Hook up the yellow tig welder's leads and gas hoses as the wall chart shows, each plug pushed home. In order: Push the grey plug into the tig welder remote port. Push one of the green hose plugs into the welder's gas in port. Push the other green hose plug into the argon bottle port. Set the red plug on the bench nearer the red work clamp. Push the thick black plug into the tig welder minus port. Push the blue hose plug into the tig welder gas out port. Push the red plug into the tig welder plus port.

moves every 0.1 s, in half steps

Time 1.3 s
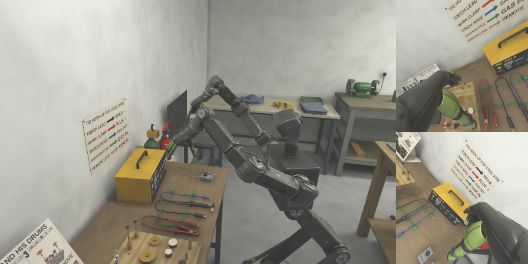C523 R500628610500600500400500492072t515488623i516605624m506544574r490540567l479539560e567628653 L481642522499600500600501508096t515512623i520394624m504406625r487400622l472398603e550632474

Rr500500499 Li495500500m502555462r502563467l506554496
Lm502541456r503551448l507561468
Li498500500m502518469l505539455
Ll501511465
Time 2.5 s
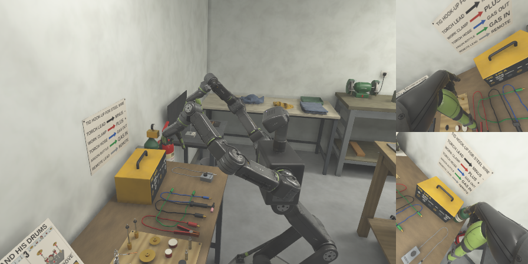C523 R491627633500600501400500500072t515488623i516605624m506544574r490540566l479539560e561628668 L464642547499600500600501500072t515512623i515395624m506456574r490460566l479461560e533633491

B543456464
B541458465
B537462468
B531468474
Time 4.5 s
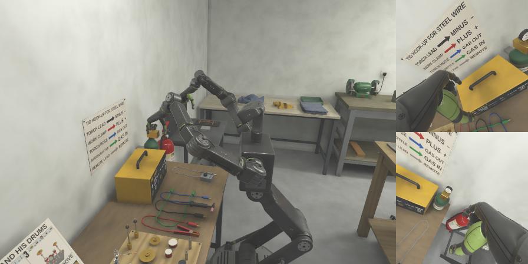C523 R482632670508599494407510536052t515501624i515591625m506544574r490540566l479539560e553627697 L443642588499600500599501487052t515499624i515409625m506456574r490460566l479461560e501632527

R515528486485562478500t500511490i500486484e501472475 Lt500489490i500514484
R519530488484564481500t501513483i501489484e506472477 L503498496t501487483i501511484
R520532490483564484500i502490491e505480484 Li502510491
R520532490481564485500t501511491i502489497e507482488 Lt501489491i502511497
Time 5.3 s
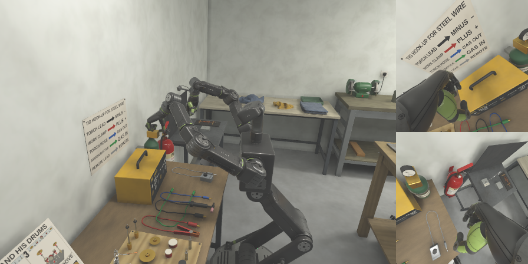C523 R489646664503590456478543588017t517524606i517568607m506544574r490540566l479539560e557621694 L443642588499600500599501487016t517476606i518432607m506456574r490460566l479461560e501633527

R524534486481566498500t500499500m500500501e519510520 Lt500501500m500500501
R524534486483566502500t500503499i500496499m500499500r500500499e519516524 Lt500497499i500504499m500500499r500500499
R526536485484568503500t501511497i502490496m500500497r500500497l500501498 Lt501489497i502510496m500500497r500500497l500500498
R525536483487568504500t500502499i500498499m500500499r500499500l501500500 Lt500498499i500502499m500500499r499500500l500499500
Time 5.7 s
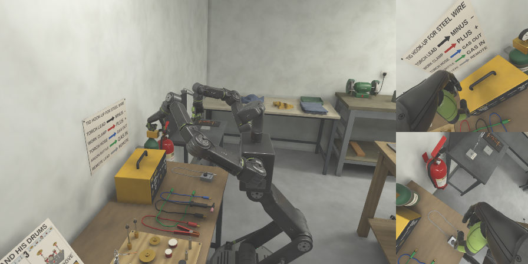C523 R493654661478584450520554582008t517529605i518562605m506543572r490540564l478539558e561624699 L443642588499600500599501487008t517471605i518438605m506456572r490460564l479461558e501632527

R527538482489568505500t500499501i499504502m500500501r500500501l500500501 Lt500501501i499495502m500500502r500500501l500500501
R526538480492568506500m500500502r500500502 Lm500500502
R526538480496570504500l500500501e510512511
R525538479497570504500e498514510 Li500499500
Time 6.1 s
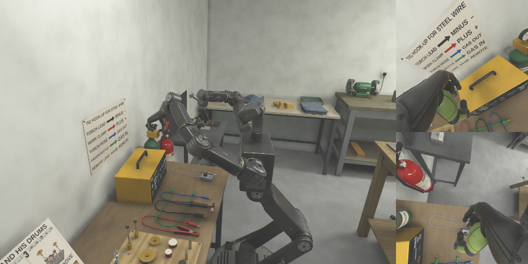C523 R497663658451580464554560559014t517526606i517568608m506543574r490540566l478539560e565626702 L443642588499600500599501487015t517474606i517432608m506457574r490460566l479461560e501633527

R522540478499568503500t500499500i500501500e491508504
R522540478501568502500e489498496
R522542478503570501500e485490487
R522542478504570498500e475492486
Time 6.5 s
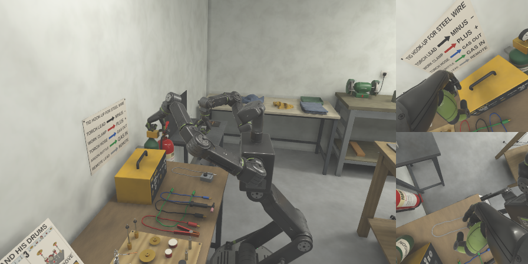C523 R501672655439579494575561526015t517526606i517568608m506543574r490540566l479539560e563626701 L443642588499600500599501487015t517474606i517432608m506457574r490460566l479461560e501633527

R520542477504570494500e465494484
R518542478503568492500
R516544479502568490500
R516544479501568488500e463496478
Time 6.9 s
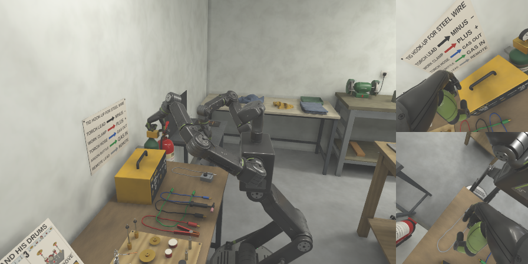C523 R505682652448582525582556487015t517526606i517568608m506543574r490540566l479539560e556624696 L443642588499600500599501487015t517474606i517432608m506457574r490460566l479461560e501632527

R516544479498568487500e460510486
R515544481497568486500
R514544482494568483500
R513544485492566484500e477524507
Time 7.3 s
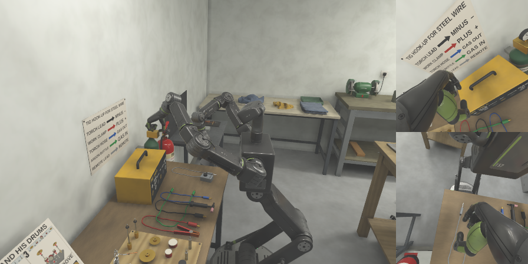C523 R509692649476587542570546446015t517526606i517568608m506543574r490540566l479539560e548625694 L443642588499600500599501487015t517474606i517432608m506457574r490460566l479461560e501633527

R513544487488566484500e482540522
R513544487486566485500e488552535
R512546488482564486500e500558540
R513546489480564487500e512564547
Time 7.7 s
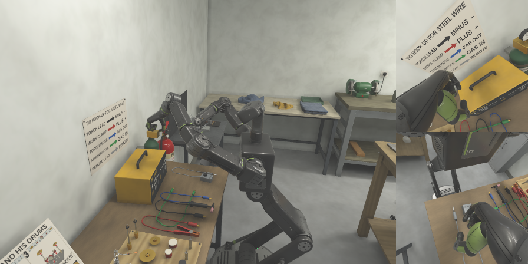C523 R512703646506593536540531414015t517526606i517568608m506543574r490540566l479539560e546635700 L443642588499600500599501487015t517474606i517432608m506457574r490460566l479461560e501632527

R515546490479564488500e526568552
R515546490478564491500e538564550
R518548491475564495500e555572553
R518548491474564497500e567572550
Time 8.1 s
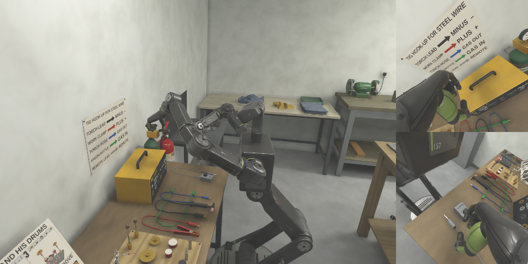C523 R516714643524596512496513401015t517526606i517568608m506543574r490540566l479539560e554650711 L443642588499600500599501487015t517474606i517432608m506457574r490460566l479461560e501632527

R520552490475560499500e573576544
R520558490479552502500e570572534
R518556491487532502500
R513546491494512501500
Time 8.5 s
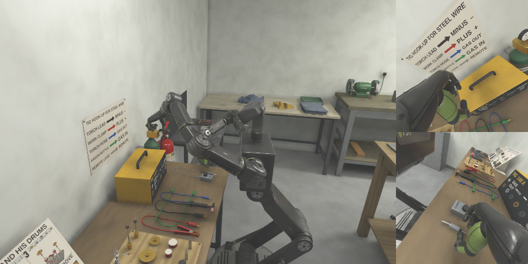C523 R519726641525597491465500406015t517526606i517568608m506543574r490540566l479539560e567663718 L443642589499600500599501487015t517474606i517432608m506457574r490460566l479461560e500632527

R505526493
R503508496501500502500
hold
hold
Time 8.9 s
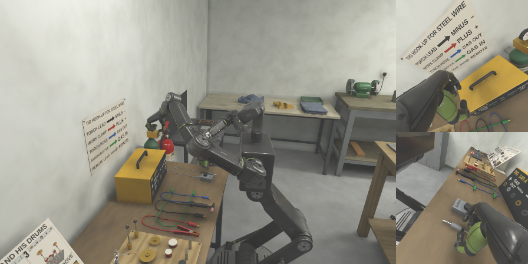C523 R520728641524597491465500406015t517526606i517568608m506543574r490540566l479539560e567665718 L443642588499600500599501487015t517474606i517432608m506457574r490460566l479461560e500632527

hold
hold
R501496497 L503498496
L504496496
hold
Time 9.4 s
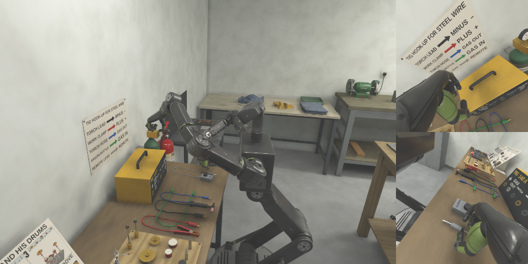C523 R520728641524597491465500406015t517526606i517568608m506543574r490540566l479539560e567665718 L443642588499600500599501487015t517474606i517432608m506457574r490460566l479461560e501632527

hold
hold
R506516490500502500500
R509536487e491516500
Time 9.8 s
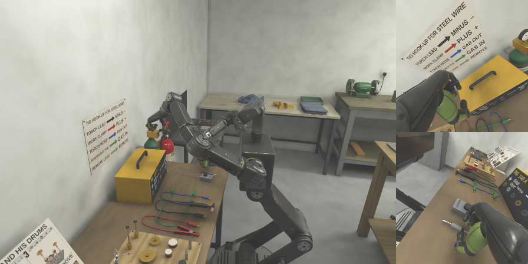C523 R520729640524597491465500406015t517526606i517568608m506543574r490540566l479539560e567665718 L443641588499600500599501487015t517474606i517432608m506457574r490460566l479461560e501632527

R508542489500502500500e491520500
R504538496
R504528498
R502520499
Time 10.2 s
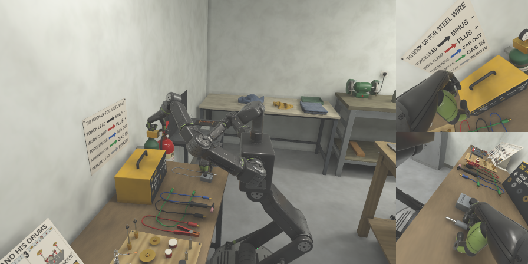C523 R521738639524597490464500407015t517526606i517568608m506543574r490540566l479539560e565668718 L443641588499600500599501487015t517474606i517432608m506457574r490460566l479461560e501632527

hold
R501502497
hold
Rm500500501
hold
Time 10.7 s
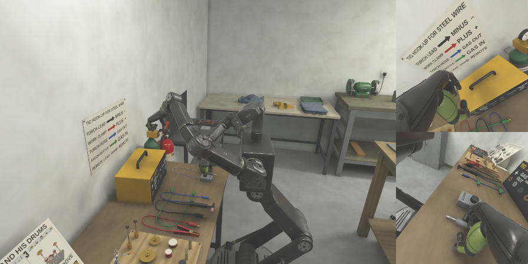C523 R521739639524597490464500407015t517525606i517568608m506543574r490540566l479539560e565669718 L443641588499600500599501487015t517474606i517432608m506457574r490460566l479461560e501632527

hold
hold
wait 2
Rt500500501
Rt500505501i500495500
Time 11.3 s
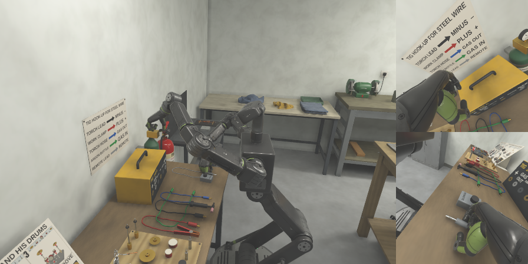C523 R521739639524597490464500407015t517525606i517568608m506543574r490540566l479539560e565668718 L443641588499600500599501487015t517474606i517432608m506457574r490460566l479461560e501632527

Rt500505500
R503502496i501495500
Ri501495500
Ri501495500
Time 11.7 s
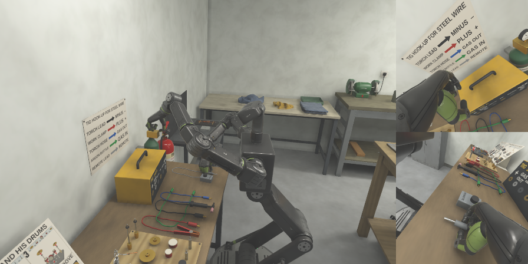C523 R521739639524597490464500407008t517530606i518562608m506543574r490540566l479539560e564668718 L443641588499600500599501487015t517474606i517432608m506457574r490460566l479461560e501632527

Rt500502501i500495500
Rt500503501i500495500
Rt500504500i500495500
Rt500501499i500498499
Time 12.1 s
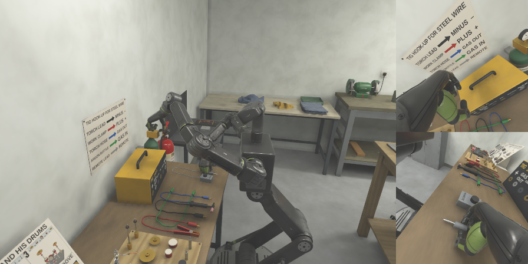C523 R521739639524597490464500407004t518532607i518558608m506543574r490540566l479539560e564668718 L443641588499600500599501487015t517474606i517432608m506457574r490460566l479461560e501632527

Rt501511494i502489493m500500498r500500498l500500498
Rt502520489i504482487m500500497r500500497l501500497
Rt503523487i505479485m500500497
Rt503521488i505480486m500500497r500500497l501501497
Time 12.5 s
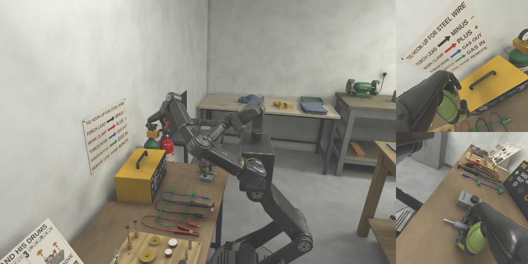C523 R521739639524597490464500407001t517534605i519557607m507543571r490540563l479539557e564669718 L443642588499600500599501487015t517474606i517432608m506457574r490460566l479461560e501632527

Rt503521487i505479485m500500497r500500497
Rm500500497l500500498
Rm500500497r500500497l500500498
hold
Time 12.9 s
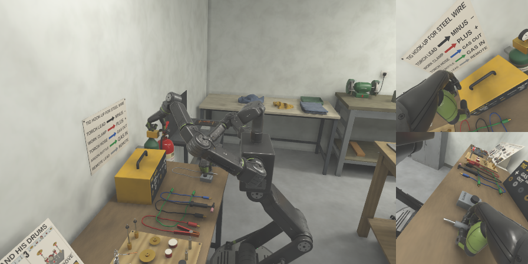C523 R521739639524597490464500407000t518535605i519557607m507543568r490540560l479540554e564669718 L443641588499600500599501487015t517474606i517432608m506457574r490460566l479461560e501632527

Rm500500497r500501497l500501498
hold
Rm500500497r500501498l500501498
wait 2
Rm500501499r500501499l500501499
hold
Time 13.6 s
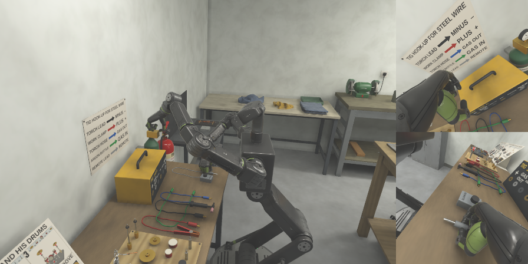C523 R521739639524597490464500407000t518535605i519557607m507544563r490542557l478542551e565669718 L443641588499600500599501487015t517474606i517432608m506457574r490460566l479461560e501632527

hold
R502474499m500501499r499501499 L526502489502488495500
R501446497 L552504483502476490500
R500418496502498499500t502517490i504481487r499501499 L577506475504466485500e517476471
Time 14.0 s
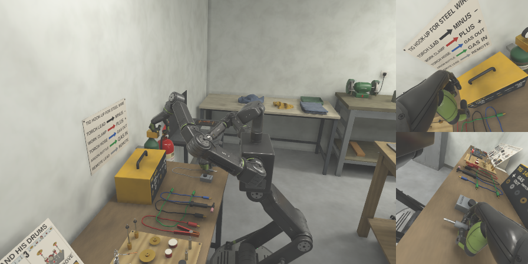C523 R521732639524597491464500407001t518535605i518557607m507545562r490543556l478542551e566668718 L450643586504600502600496499015t517474606i517432608m506457574r490460566l479461560e501632525

R496406493506492499500t502512493i503485490m500500499r500501499l500500499 L593510472505456479500e532458466
R487410487517472498500t502513493i504484490 L593514467508446476500e540452467
R477426480529454495500t502516491i503482488 L582516466509442473500e542454472
R470446475536444496500t502518489i504480486m500500501l501500501 L553518467513438471500e540458482
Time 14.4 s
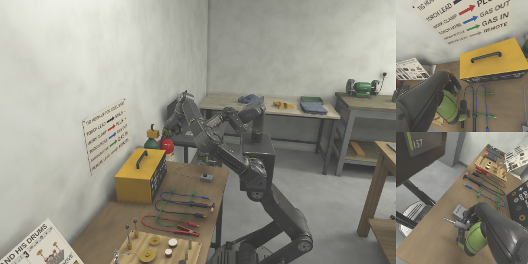C523 R517715637526596511487515402001t518535605i519557607m507545562r490543555l478542550e556657714 L469646581518597513591478536015t517474606i517432608m506457574r490460566l479461560e509623517

R469462473537442498500 L525520470516436474500e537464489
R472470476534440501500t502514493i503484490m500501500l500501500 L511520472518436478500e531470491
R475474477531440505500t501509496i502488493m500501499r500501499 L505518475518436482500e518486487
R478474478529438510500t501507497i502489494m500500499 L504518476520436486500e506502477
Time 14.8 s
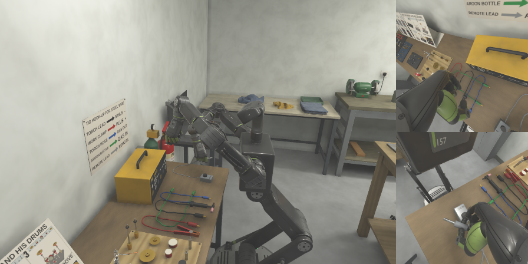C523 R511709634511589544529539412002t518534606i519558608m507546562r490544555l477543550e535645697 L471651576521591536560459568015t517474606i517432608m506457574r490460566l479461560e515617514

R476476478528436511500r499500500l501499500 L504520476521436488500e503510470
R474478479522436514500t501508496m500499501r500499501 L504522476520436490500e505510464
R475480481518436514500 L504522476520436495500e509508460
R474484484513434513500 L505522478519434497500e513506458
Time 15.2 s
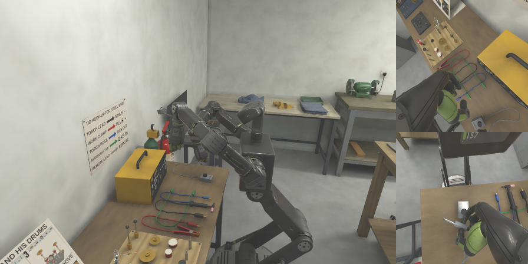C523 R503704630478581555560555442002t518534606i519558608m507545562r490543556l478542550e526638683 L470656572503582557521444580015t517474606i517432608m506457574r490460566l479461560e517619506

R475488486510432511500 L508522480518434500500e518504460
R474492488505432506500 L507524483517434503500e517506463
R472494489502432504500 L507526483515432504500e514508466
R471498490499432498500 L507526483512432505500
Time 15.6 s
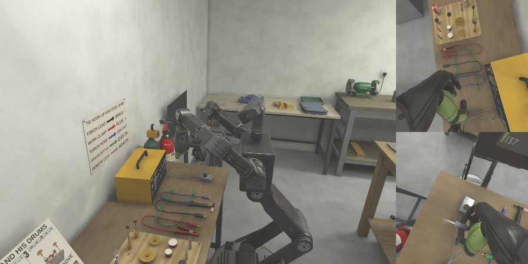C523 R496702626450578539578560480002t518534606i519557608m507545562r490543556l478542550e523637678 L470661568472575560483434573015t517474606i517432608m506457574r490460566l479461560e521620498

R471502490499430494500 L505526484509432505500
R469506491500432487500 L506526486507432505500
R466510490503434483500 L507528488504432504500
R465512488504434480500 L505528488501430506500
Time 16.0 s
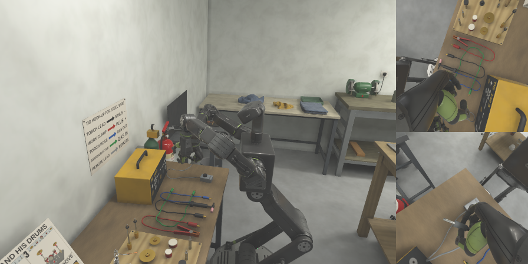C523 R488704623446583513584551521002t518534606i519558608m507545562r490543556l478542550e519642676 L470667564442570542453430553015t517474606i517432608m506457574r490460566l479461560e524619496

R468514489506434477500 L504530489498430505500e497490521
R468518489513436476500 L504530489496432502500e489492528
R467520487517438476500e476498447 L502530490497432499500e489488537
R466522486522438476500e479488435 L501532488496430497500e487488542
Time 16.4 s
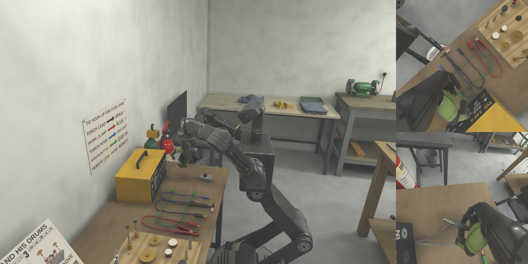C523 R481709620460592500571531563002t518534606i519557608m507545562r490543556l478542550e514645668 L469674561429570507433430525015t517474606i517432608m506457574r490460566l479461560e523616502

R468520485524440477500t501511494i502487492l500500501e478498433 L501532488496430496500e474504537
R468524485527440478500t501510495i502488493e476514434 L499532489495432494500e468512534
R466530486529440481500t501509495i502489493e478520437 L497532490496432491500
R464540491524444486500i502488493e483522453 L495534489496432488500e465520528
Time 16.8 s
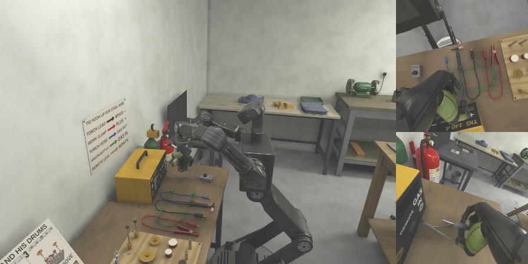C523 R474715616475597505540506592002t518534606i521557608m507545562r490543556l478542551e510646654 L469682556440574469425434490015t517474606i517432608m506457574r490460566l479461560e517617510

R464548495516448492500t502512494i501486491 L495534489498432487500e460532518
R467548501507458496500t502514492i500484489 L494534487502434486500e458544505
R475542503502470499500t503517491i501482487 L496534487504434485500e460548495
R488522504501484502500t503519489i505480486 L495534485505434484500
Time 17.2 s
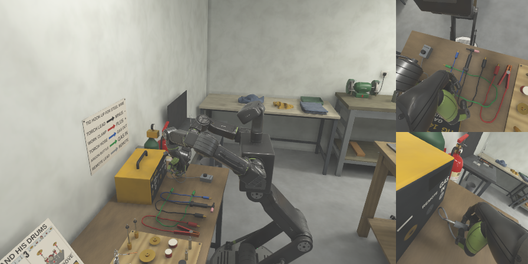C523 R468725616477597504513499599002t518534605i519557607m507545562r490543556l478542551e507651651 L468690553470580448433443453015t517474606i517432608m506457574r490460566l479461560e509625512

R499506503t503521487i505479484 L492534484507434483500e471546483
Rt502518490i504482487l500500499 L491536482510434484500e474554470
Rt501513493i503485490m500501498r500501498l500501499 L493536481513436485500e483550461
Rt501509496i502489494 L492536479516436488500e490552452
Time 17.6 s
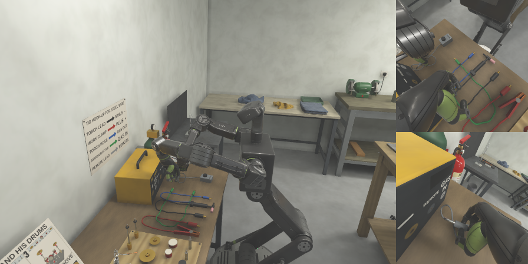C523 R467726617476597504512499599002t519534605i519557607m507545561r490543555l477542550e507651651 L467698549506586449458456421015t517474606i517432608m506457574r490460566l479461560e504635506

Rt501508496i502490494m500500499r500501499 L490536480519436488500e498552445
Rm500500501r500500501l501499500 L489536478520438490500
L492534479518442491500
L495526485515454495500
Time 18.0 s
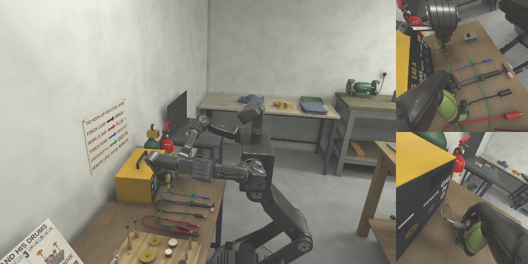C523 R467726616476597504513499599003t519534606i519558608m507546562r490544555l478542550e507651651 L466707545532590470495470405015t517474606i517432608m506457574r490460566l479461560e505645494

L497518490512466496500
L500508496506482499500
hold
L502498504500500500500
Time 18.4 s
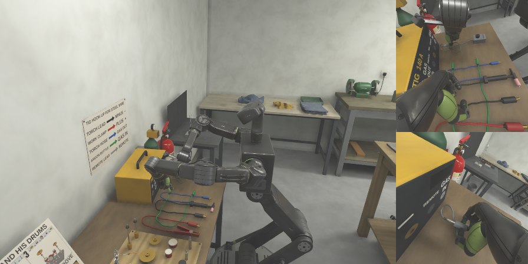C523 R468726616476597504513499599003t519534606i519558608m507546562r490544555l478542550e507651651 L466709544535591478505474404015t517474606i517432608m506457574r490460566l479461560e507647489

hold
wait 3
R502498504 L502496504
hold
hold
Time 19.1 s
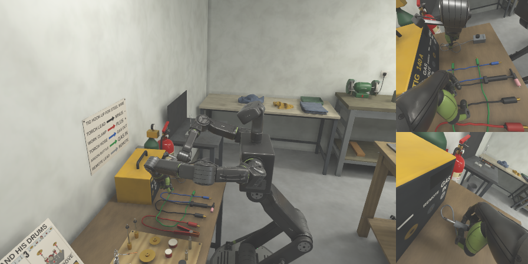C523 R467726617476597504513499599003t519534606i519558608m507546562r490544555l478542550e507652651 L465709544536591478505474404015t517474606i517432608m506457574r490460566l479461560e507647490

hold
R481498507498506501500
R464498513498512501500
R472498511
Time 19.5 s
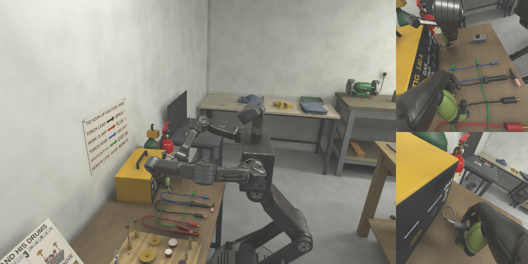C523 R463726618476597504517500599003t519534606i519558608m507546562r490544555l478542550e507653651 L465708544536591478505474404015t517474606i517432608m506457574r490460566l479461560e507647490

R491498504t500510495i502487491m500499501l500500501
R501498502 L504498503
Rt500508496i501489493
hold
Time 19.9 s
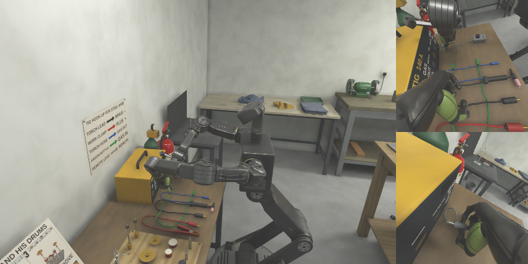C523 R462726618476597504518500598002t518534606i520557607m507545563r490544556l478542551e507653650 L465709544536591478505474404015t517474606i517432608m506457574r490460566l479461560e507647490

hold
hold
hold
R497498504
R492498506500498500500
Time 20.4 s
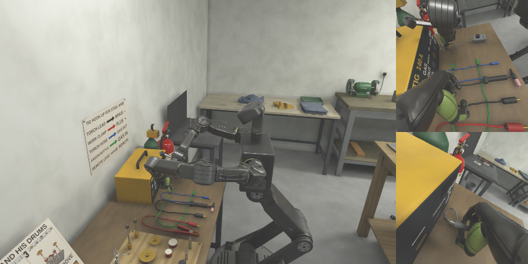C523 R462726618476597504518500598002t518534606i518557607m507545563r490544556l478542551e507653650 L465709544536591478505474404015t517474606i517432608m506457574r490460566l479461560e507647490

R487498506
R487498504
R488498504
R490498503
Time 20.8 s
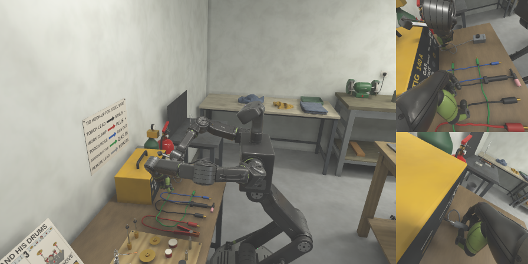C523 R458726619476597504517500599002t518534606i518557607m507545563r490544556l478542551e506654650 L465709544536591478505474404015t517474606i517432608m506457574r490460566l479461560e507647490

R491498504
R493498504
hold
hold
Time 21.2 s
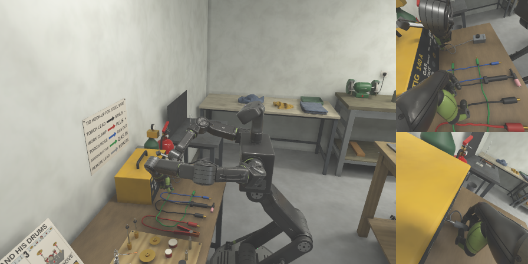C523 R456726619476597504517500599002t518534606i519557607m507545563r490544556l478542551e506654649 L465709544536591478505474404015t517474606i517432608m506457574r490460566l479461560e507647490

R501498502
hold
hold
R498498501
R492498502
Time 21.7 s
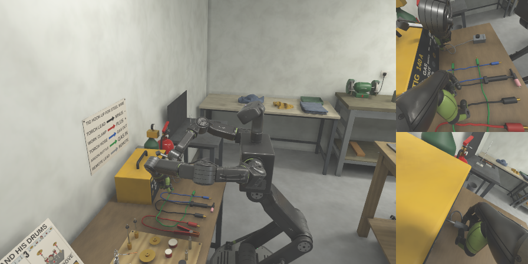C523 R456726619476597504517500599002t518534606i519557607m507545563r490544556l478542551e506655649 L465709544536591478505474404015t517474606i517432608m506457574r490460566l479461560e507647490

R490498503
R488498504
R487498504t502511494i503487492
R484498503t502513493i503485490
